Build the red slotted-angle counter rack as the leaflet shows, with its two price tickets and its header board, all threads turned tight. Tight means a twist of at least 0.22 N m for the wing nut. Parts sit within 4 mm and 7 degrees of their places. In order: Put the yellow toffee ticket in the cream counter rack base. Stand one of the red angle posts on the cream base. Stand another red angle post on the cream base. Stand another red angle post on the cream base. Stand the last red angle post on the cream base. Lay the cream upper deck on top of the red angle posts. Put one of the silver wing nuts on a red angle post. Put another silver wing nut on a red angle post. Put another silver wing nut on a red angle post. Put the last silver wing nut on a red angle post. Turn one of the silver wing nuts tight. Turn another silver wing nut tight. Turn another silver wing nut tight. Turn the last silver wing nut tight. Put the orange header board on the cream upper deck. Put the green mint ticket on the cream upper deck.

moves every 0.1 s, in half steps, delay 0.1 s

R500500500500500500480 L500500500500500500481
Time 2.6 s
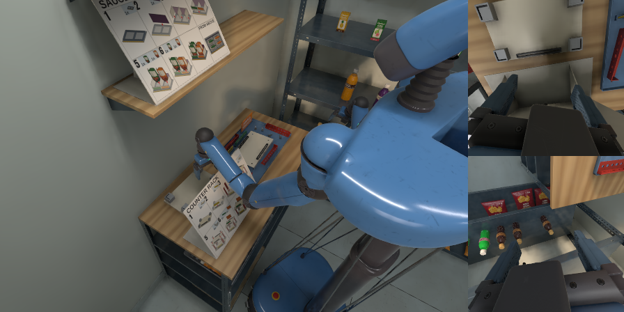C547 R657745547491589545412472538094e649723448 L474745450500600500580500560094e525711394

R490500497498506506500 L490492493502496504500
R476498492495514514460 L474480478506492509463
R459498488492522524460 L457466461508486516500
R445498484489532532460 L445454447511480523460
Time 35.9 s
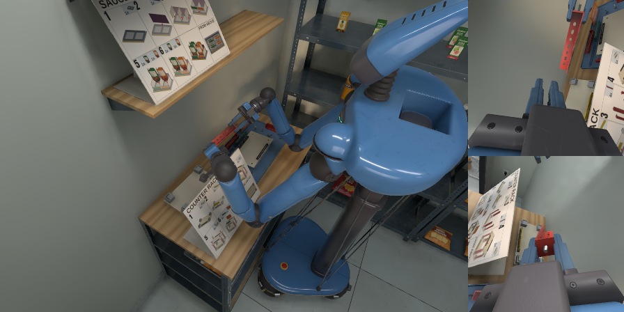C547 R499707481431549447429441539028e586741500 L479688432468540586560579486013e527739384

R451580486515520443500 L483470385504466502500
R454576487515520445500 L488482392504466500500
R459572488514518448500 L486506404504462495500
R462566489514518451500 L481536422502460489500
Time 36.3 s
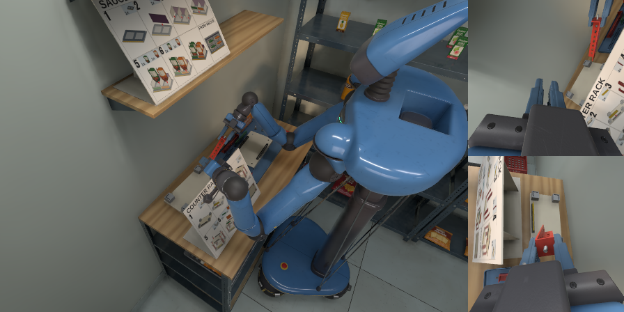C547 R488725478452580463416471545028e573731493 L476683407446537576561579505013e530739372

R467558490512516456500 L477570441501458483500
R473552491510514463500 L475600454499456477500
R480544494508510471500 L485616462496456472500
R488536496506508480500 L499624465492458469500
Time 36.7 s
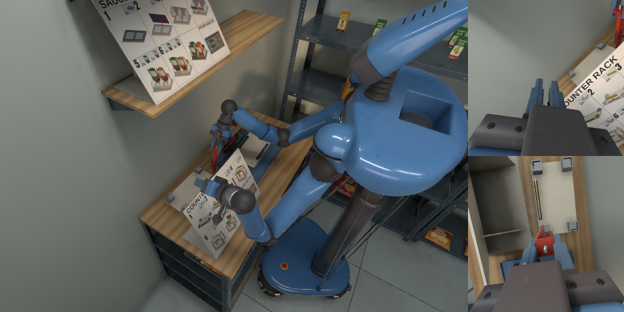C547 R482738476478594475416494553028e564720489 L471701394431546556567570526013e543748377

R493528497504504488500 L512626464489460469500
R497522499503502493500 L526624462488460467500
R500510500 L542618461487462468500
L553614461484464468500
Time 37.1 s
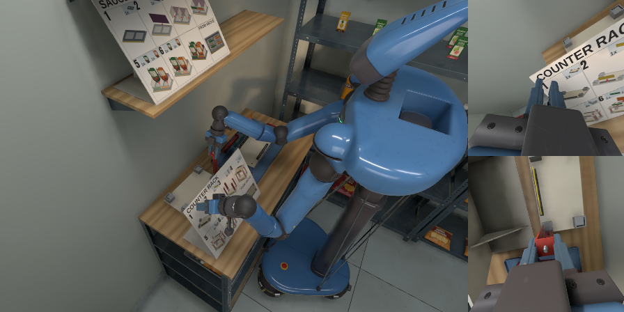C547 R480744475485597479417500555028e563718488 L476731385432568527572554545013e560756387

L565610461481466467500
L574602460480468468500
L578588462480470468500
L577572465481474470500
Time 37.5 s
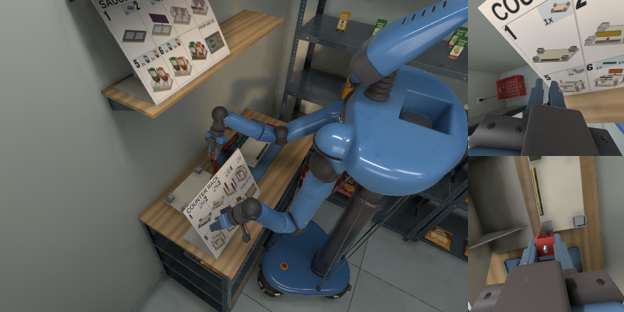C547 R480744475485597479417499555028e563718488 L489752377445583504571545554013e577759395

L567552471483480478500
L551536479488486484500
L527518490492492491500
R500500500 L508504497
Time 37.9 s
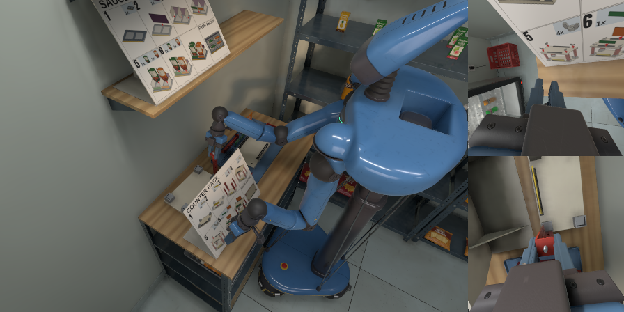C547 R480744475485597479417499555028e563718488 L502762372459590487570540559013e587759398

hold
hold
hold
R501502497500502500500
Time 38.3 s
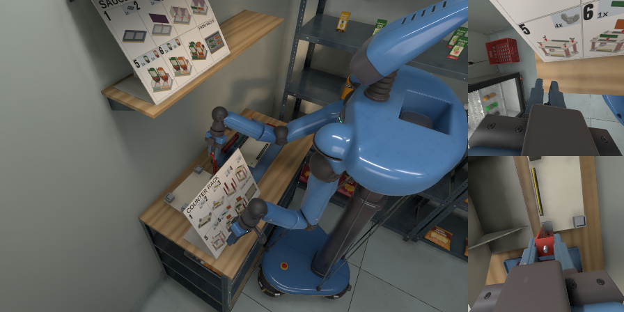C547 R480744475485597479417499555028e563718488 L502762372459590487570540559013e587759397

R501506497
R501508497501502502500
R502508499
R502510499
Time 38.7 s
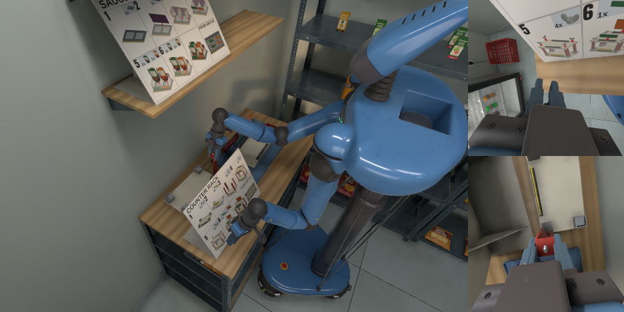C547 R480746475484597479418499557028e564719487 L502762372459590487570540559013e586759397

R500508500
R500512500
R500516500
R500522500
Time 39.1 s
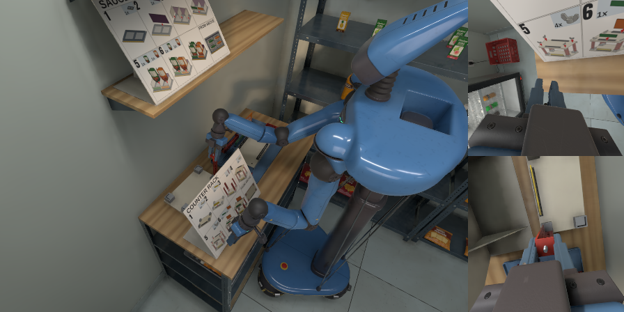C547 R480746475484596479418498557028e564719487 L502762372459590487570540559013e587759397

R498502501
hold
hold
hold
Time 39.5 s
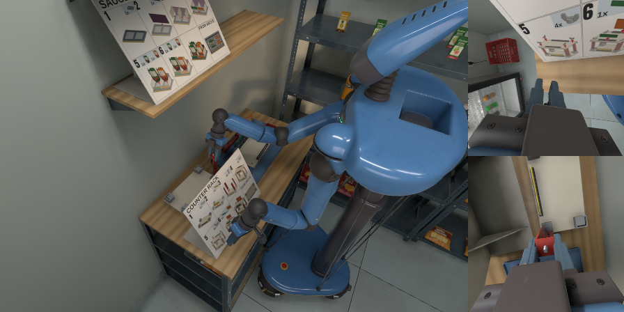C547 R480746475485597479418499557028e563719487 L502763372459590487570540559013e586759397

hold
hold
R500500500
R500496500
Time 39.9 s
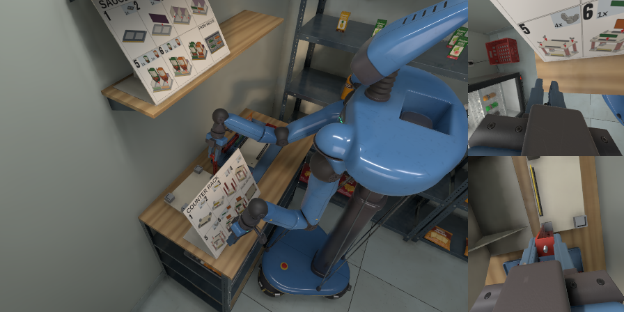C547 R480746475484597479418499557028e564719487 L502762372459590487570540559013e586759397

R500494500
R500492500499498498500
R502494499
R503502501500498500500
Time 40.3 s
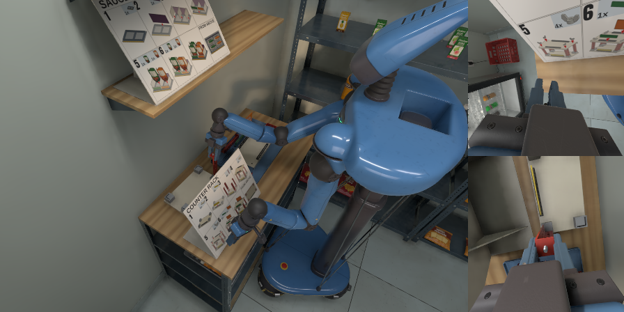C547 R480745475485597479417500556028e563718487 L502762372459590487570540559013e586759397

R503508501
R500510500
R500508500
R500508500
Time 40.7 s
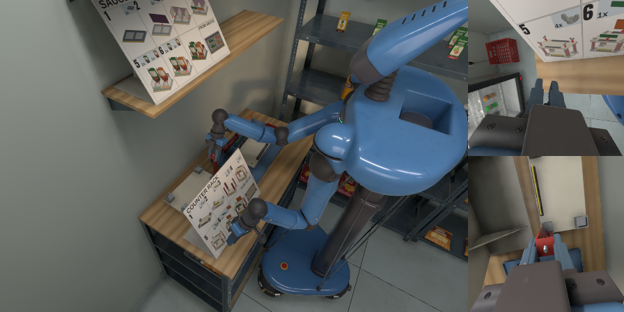C547 R480748475485597479417499555028e564719487 L502762372459590487570540559013e586759397

R500508500
R500508500
R500508500
R500508500
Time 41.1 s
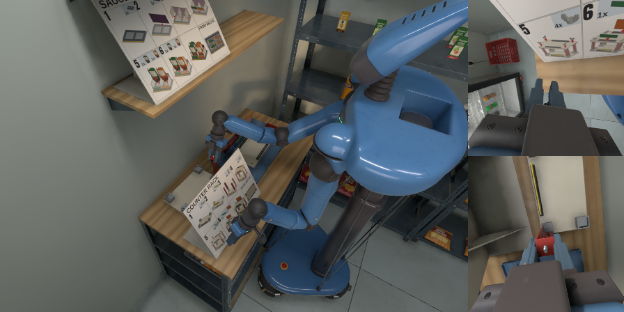C547 R480750475485597479417499556028e564720487 L502762372459590487570540559013e586759397

R500508500
R500508500
R501508502
R501508502
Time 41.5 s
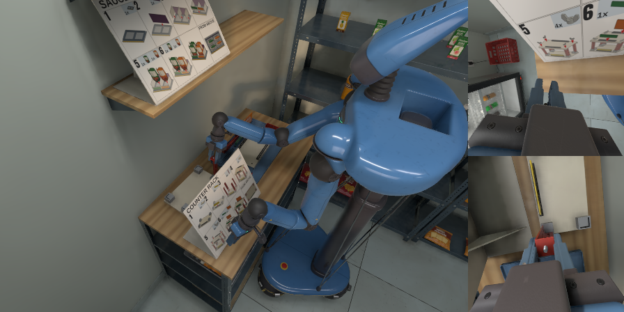C547 R480752475485597479417500556028e565720488 L502762372459590487570540559013e586759397

R500510500
R500510500
R500508500
hold
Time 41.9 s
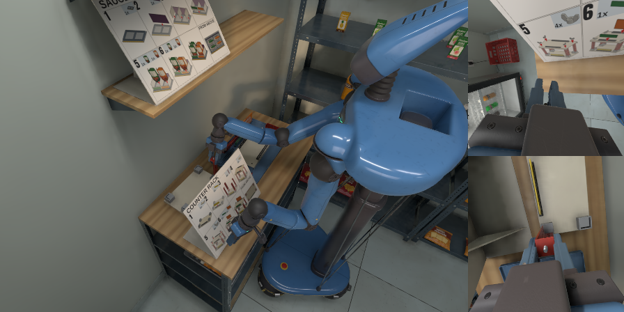C547 R480753475485597479417499556028e565721488 L502762372459590487570540559013e586759397

hold
R500504500500500500514
R500502500
hold
hold
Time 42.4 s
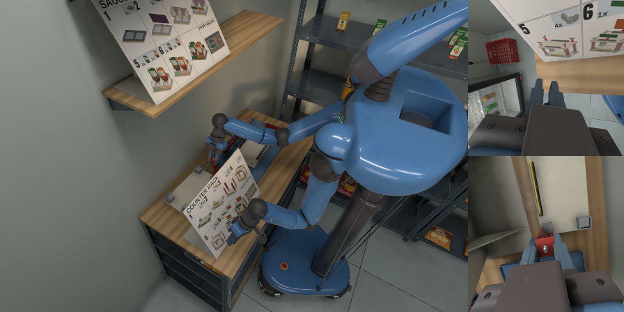C547 R480753475485597479417500556042e565721488 L502763372459590487570540559013e586759397

hold
hold
hold
hold
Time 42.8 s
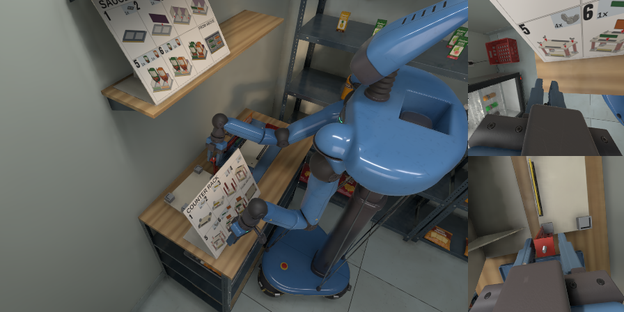C547 R480753475485597479417499556042e565721488 L502762372459590487570540559013e586759397

R502488503
R504476507
R505464508
R508458512
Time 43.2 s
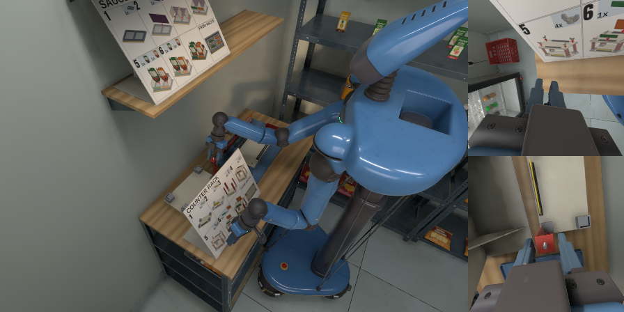C547 R481750476485597479417499556042e564720488 L502762372459590487570540559013e586759397

R511464524
R515476538500500500493
R518498557
R521522574502498499486
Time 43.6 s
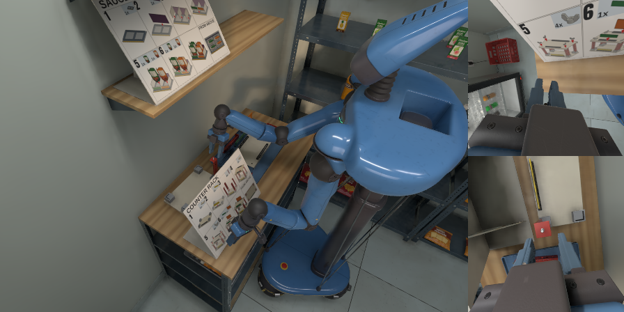C547 R484744484485596479417499556042e565721492 L502762372459590487570540559013e586759397

R526544588
R528556596503498498487
R531562601
R530562602502498499493
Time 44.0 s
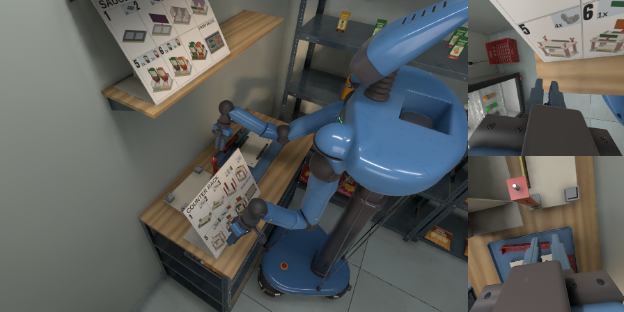C547 R489754502486597480416499554020e571727502 L502762372459590487570540559013e586759397

R530560602502498499500
R530560602503498498500
R528560599
R527562594503500498500
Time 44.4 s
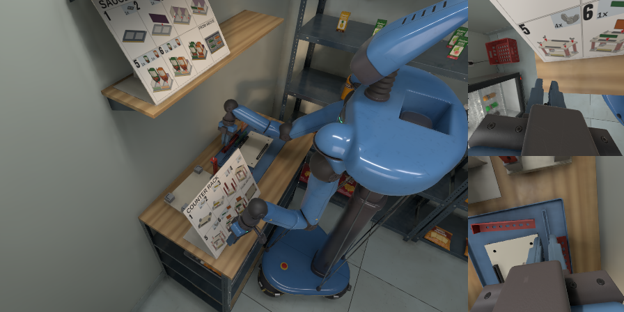C547 R496769527488597481415500553013e576730511 L502762372459590487570540559013e586759397

R525558579
R521550563502498499500
R514538541
R507526522
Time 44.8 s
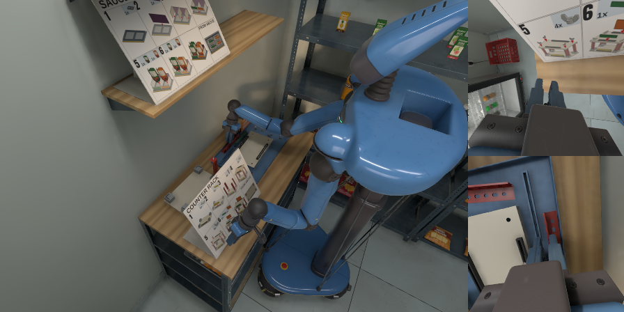C547 R500780541489598482415500552013e579729517 L502762372459590487570540559013e586759397

R504514509
hold
hold
hold
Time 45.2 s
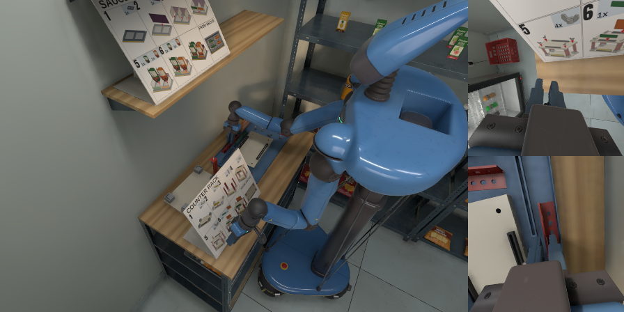C547 R501782542489598482415500552013e579729518 L502762372459590487570540559013e586759397

hold
R502508499
R503518498500502500500
R503530498
R500536500
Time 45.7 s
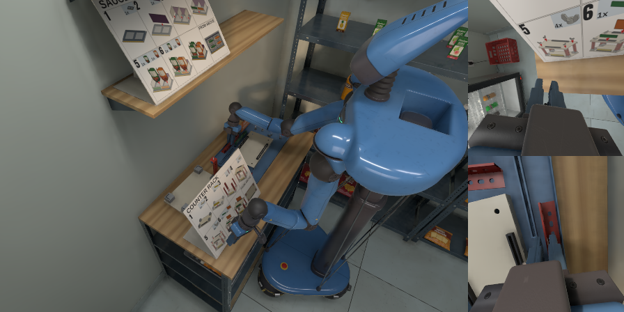C547 R501786542489598482415500553013e579730517 L502762372459590487570540559013e586759397

R500530500
R500518500
R500510500
hold
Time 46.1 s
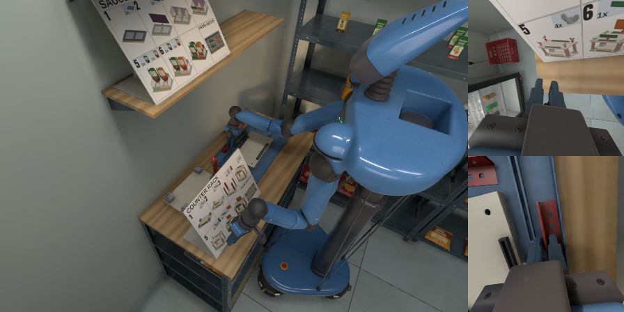C547 R501791542489598482415500553013e579730517 L502762372459590487570540559013e586759397

hold
R500498500502500499487
hold
R500500500500500500500
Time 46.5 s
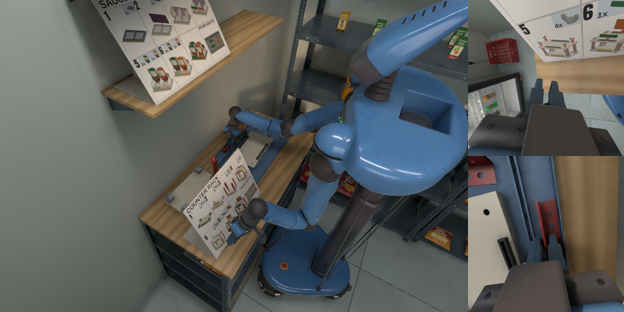C547 R501791542489598483415500553013e579730517 L502762372459590487570540559013e586759397

hold
hold
hold
hold
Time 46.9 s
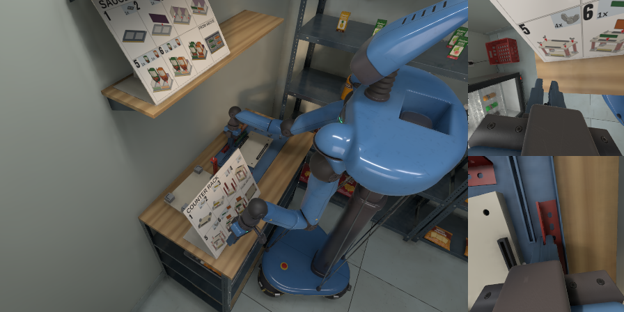C547 R501791542489598483415500553002e579730517 L502762372459590487570540559013e586759397

hold
R502488499 L480484499503498508508
R502474499 L458466498505496516516
R500462500503498501500 L438446497508494523500
R503456501506496498500 L424430496511492531525
R509454499516488495500 L416414495514490536500
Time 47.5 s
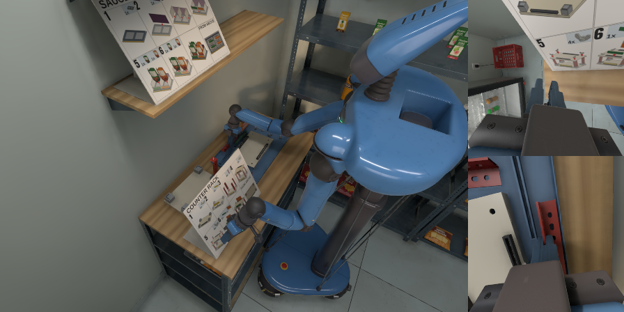C547 R502784542490598485414499552002e580731516 L489751371445583490559548565029e577759394

R516454499525480494500 L414402496516490540517
R525460498537474491500 L420394497516494540500
R529464498545468488500 L426390500516496540500
R531464497551464487500 L435386502518496539500
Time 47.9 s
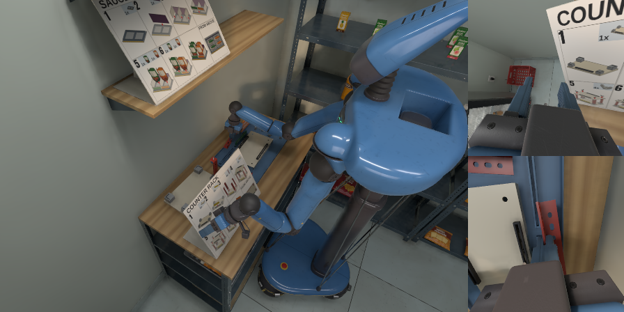C547 R506776542496600505407494537002e581735509 L473732371426567494543554573046e561756389

R532464498552462485500 L442388509518498536500
R534464497554462484500 L450402525521502529500
R532462498554462484500 L457424549523508521500
R531460499554462484500 L466454576525512510500
